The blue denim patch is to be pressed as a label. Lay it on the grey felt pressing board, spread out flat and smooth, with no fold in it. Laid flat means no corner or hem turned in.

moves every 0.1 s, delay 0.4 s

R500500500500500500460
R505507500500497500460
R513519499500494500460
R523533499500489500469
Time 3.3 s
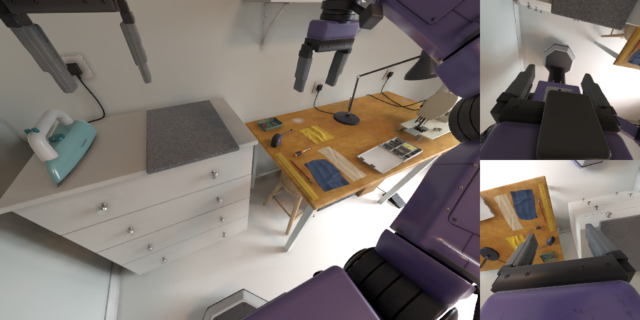C544 R549540358500600500408500462094e589524295 L450523316500600500592500538094e440512244

R531543499500486500500
R536550499500483500500
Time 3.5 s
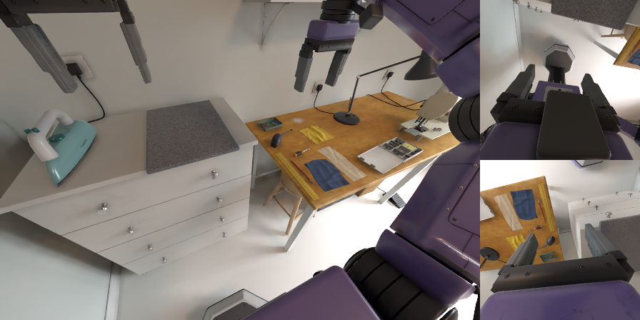C544 R550540358500600500408500462076e589524295 L450523316500600500592500538094e440512244

R537554498500481500500
R537556498500481500500e537549495
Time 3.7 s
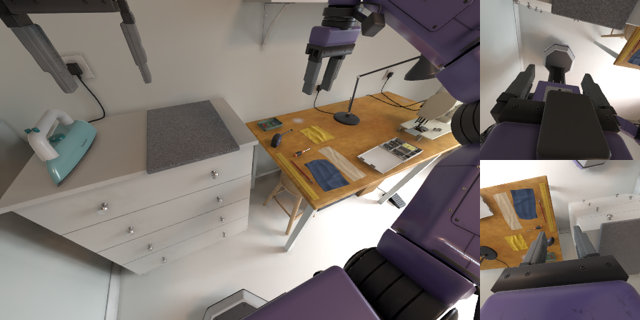C544 R552543358500600500409500458038e592526295 L450523316500600500592500538094e441512245

R537556498499480500500e534556496
R537557498499480500500e529561497
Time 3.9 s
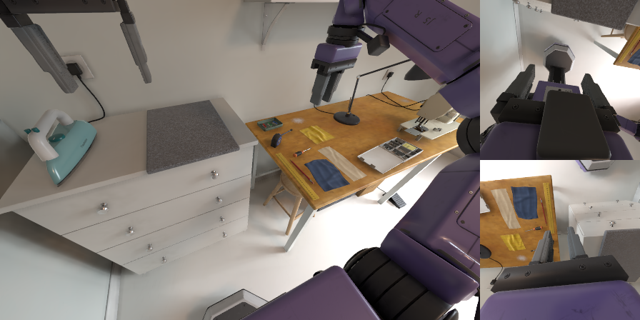C544 R558551358500600500414500450030e598531295 L450523316500600500592500538094e440512245

R536557498500479499500e524564496
R534558498500481499500e519565494
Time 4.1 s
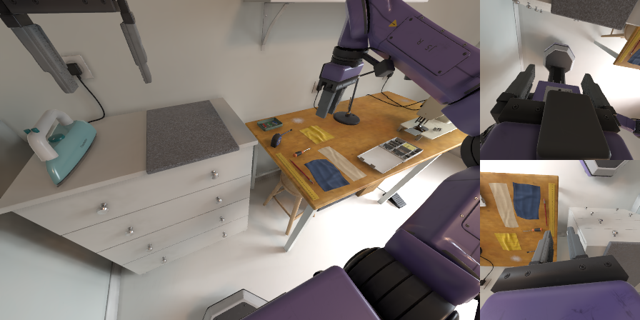C544 R565561357500600500420500440030e605538293 L450523316500600500592500538094e440512245

R532559499500484499500
R530560499499487500500e511556486
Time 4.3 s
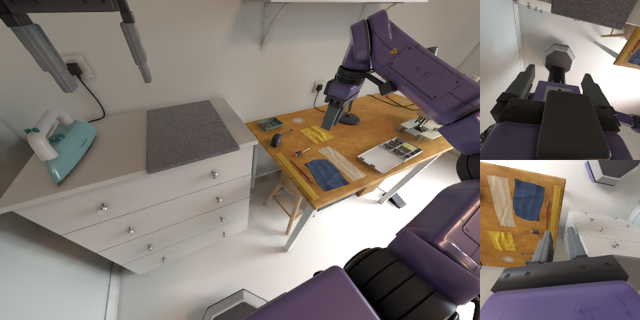C544 R571571357500600500428500431030e612548293 L450523316500600500592500538094e441512245

R528562498500489500500e509545481
R526561498500490499500e507536479
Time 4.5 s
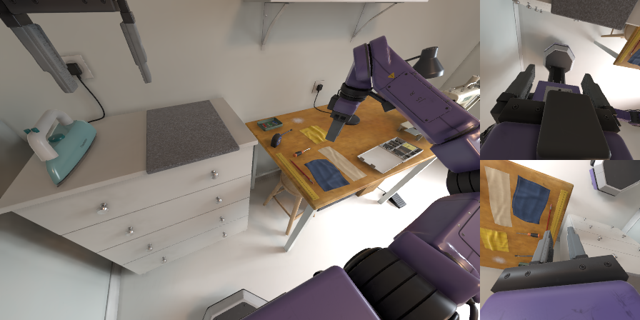C544 R577582357500600500438500422030e616559292 L450523316500600500592500538094e440512245

R523560498500491499500e506530478
R519553499500492499500
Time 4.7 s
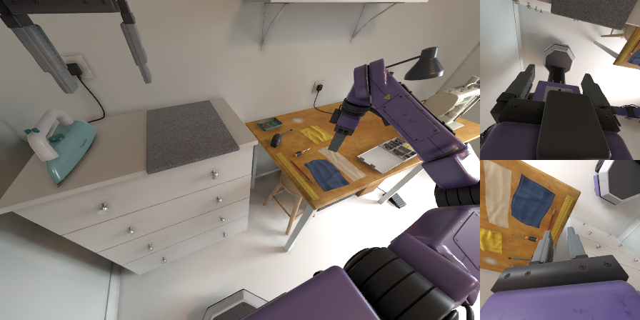C544 R583592357500600500445500416030e619571291 L450523316500600500592500538094e440512245

R515546499500493500500
R510532499500495500500
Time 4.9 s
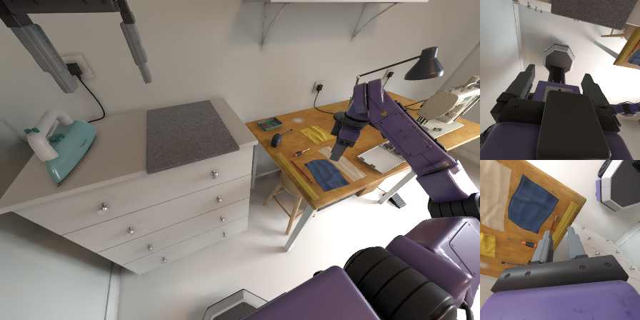C544 R588603356499600500451499413030e621580288 L450523316500600500592500538094e440512244

R505517500
hold
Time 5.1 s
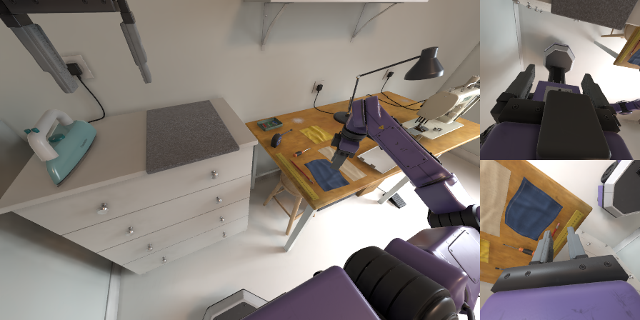C544 R592614356500600500456500410030e622586284 L450523316500600500592500538094e440512245

hold
hold
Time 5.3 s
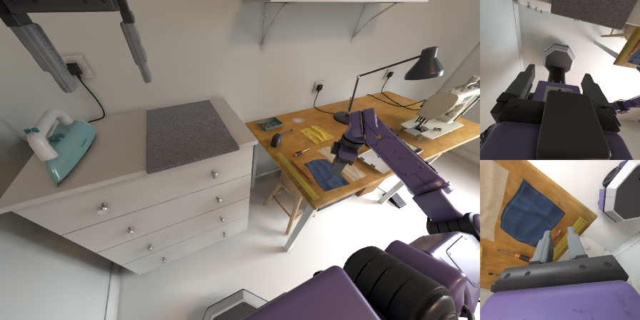C544 R595622356500600500460500408030e622590281 L450523316500600500593500538094e440512245

R500502500
R501514501
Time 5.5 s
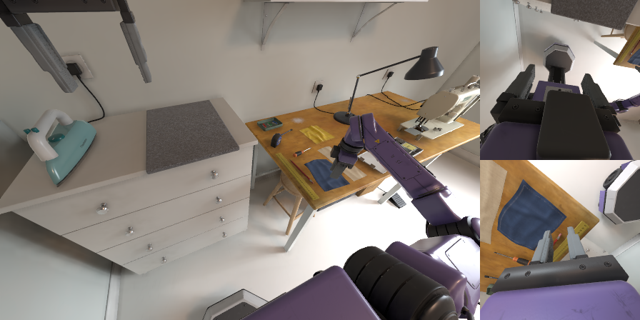C544 R596624356500600499462499408030e622592279 L450523316500600500592500538094e440512245

R501529501
R502542502
R502547503
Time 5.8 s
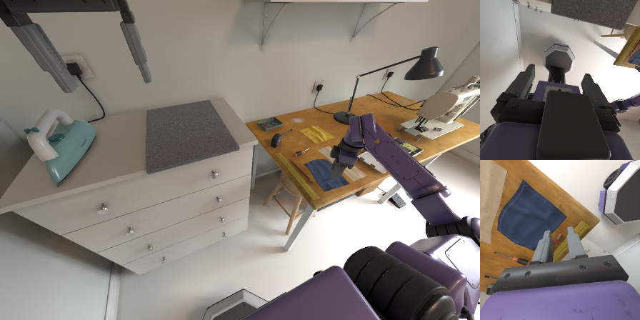C544 R596624356500600500461500408030e622592280 L450523316500600500592500538094e441512245

R502545502
R501539501
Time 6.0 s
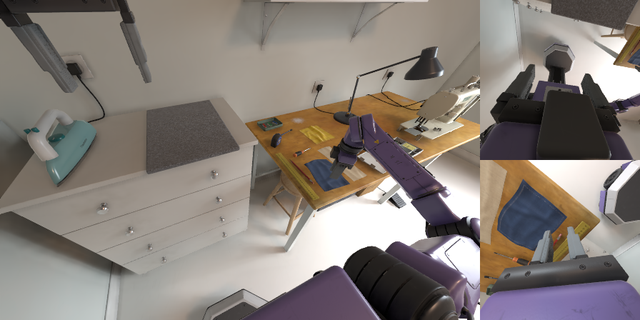C544 R596626356500600500461500408030e622592279 L450523316500600500592500538094e440512245

R500530500
R500521500
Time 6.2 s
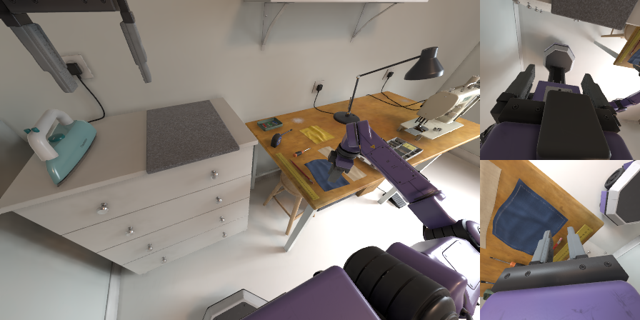C544 R596633356500600499461499408030e622595279 L450523316500600500592500538094e441512245

R500512500
R500508500
